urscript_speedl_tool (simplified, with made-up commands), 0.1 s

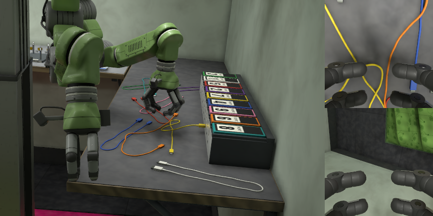R -116 393 715, 12 91 -39, -10 40 91, 26, tips 18 -21 130, 18 21 130, -18 21 130, -18 -21 131. L 35 457 1325, 0 100 -1, -89 0 45, 26, tips 18 21 130, 18 -21 131, -18 -21 130, -18 21 130. Base. Camera 523, 3 31 95, 100 -8 0

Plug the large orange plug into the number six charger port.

right: speedl(in_tool([0.000, 0.000, 0.000, 0.00, 0.00, 0.00]), a=5)
right: rq_move(203)
right: set_thumb([0.000, 0.000, 0.000])
right: set_index([0.000, 0.000, 0.000])
right: set_middle([0.000, 0.000, 0.000])
right: set_ring([0.000, 0.000, 0.000])
left: speedl(in_tool([-0.227, 0.027, 0.006, 0.00, 0.00, -0.27]), a=5)
left: rq_move(202)
left: set_thumb([0.000, 0.000, 0.000])
left: set_index([0.000, 0.000, 0.000])
left: set_middle([0.000, 0.000, 0.000])
left: set_ring([0.000, 0.000, 0.000])
set_base([0.000, 0.000, 0.00])
